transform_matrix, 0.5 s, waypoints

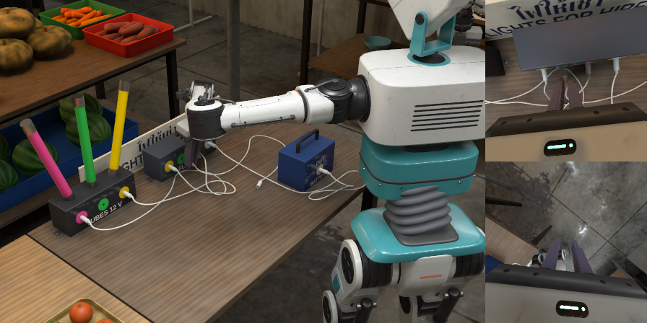R 450 -281 232, 0 0 -100, -35 -94 0, 30. L 357 571 55, 17 15 -97, 66 -75 0, 11. Base. Camera -1239 670 1068, 83 -14 -54, -16 -99 0
right matrix: 0.938 -0.347 -0.002 0.450 -0.347 -0.938 0.003 -0.281 -0.003 -0.002 -1.000 0.232; gripper: 0.030
left matrix: 0.735 0.657 0.168 0.357 0.641 -0.754 0.147 0.571 0.223 -0.001 -0.975 0.055; gripper: 0.011
base: 0.000 0.000 0.000

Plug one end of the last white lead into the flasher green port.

right matrix: 0.938 -0.347 -0.002 0.451 -0.347 -0.938 0.003 -0.281 -0.003 -0.002 -1.000 0.232
left matrix: 0.733 0.658 0.176 0.376 0.639 -0.753 0.154 0.582 0.234 0.000 -0.972 0.055; gripper: 0.000
